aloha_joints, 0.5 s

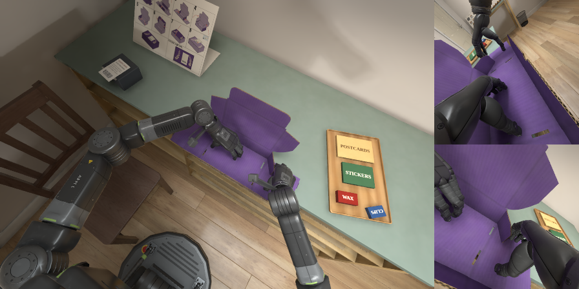R joints 79 39 -63 97 47 -76 54, 619 -158 836, 4 10 -99, 100 1 4, 66, tips 14 6 124, 21 87 125, 4 87 125, -13 88 122, -28 90 109. L joints 92 21 -79 59 108 -67 -53, 623 50 815, 1 -1 -100, -10 99 -2, 92, tips 15 7 124, 21 -98 126, 4 -103 124, -13 -101 121, -27 -99 105. Torso joints 172. Base. Camera 319 -62 1602, 37 18 -91, 54 -84 5
[1.603, 0.370, -1.380, 1.024, 1.891, -1.177, -0.928, 0.96, 0.015, 0.007, 0.124, 0.021, -0.098, 0.126, 0.004, -0.103, 0.124, -0.013, -0.101, 0.121, -0.027, -0.099, 0.105, 1.377, 0.678, -1.098, 1.697, 0.824, -1.324, 0.937, 0.69, 0.014, 0.006, 0.124, 0.021, 0.087, 0.125, 0.004, 0.087, 0.125, -0.013, 0.088, 0.122, -0.028, 0.090, 0.109, 0.172, 0.000, 0.000, 0.000]

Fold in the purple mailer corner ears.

[1.586, 0.363, -1.394, 1.011, 1.881, -1.176, -0.938, 0.81, 0.015, 0.003, 0.125, 0.021, -0.098, 0.126, 0.004, -0.099, 0.125, -0.012, -0.101, 0.121, -0.027, -0.100, 0.104, 1.382, 0.663, -1.099, 1.690, 0.825, -1.334, 0.940, 0.81, 0.014, -0.002, 0.124, 0.021, 0.095, 0.125, 0.004, 0.095, 0.125, -0.013, 0.096, 0.122, -0.028, 0.097, 0.106, 0.171, 0.000, 0.000, 0.000]
